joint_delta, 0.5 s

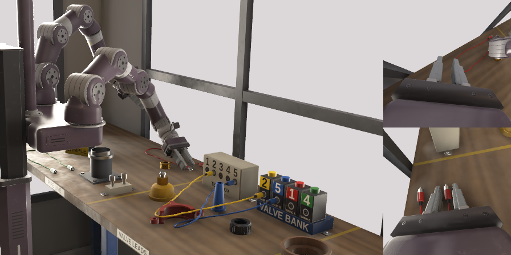R joints -26 60 49 33 129 -76 145, 492 -163 18, 3 -82 -57, -100 -3 0, 28. L joints 23 23 29 100 89 42 39, 526 224 184, 57 -48 -67, -65 -76 0, 25. Torso joints 767. Base. Camera -674 -1783 631, 57 79 -23, 81 -58 3

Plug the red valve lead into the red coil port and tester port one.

R501497503502501504501472 L500501500500499500501511 B500500500
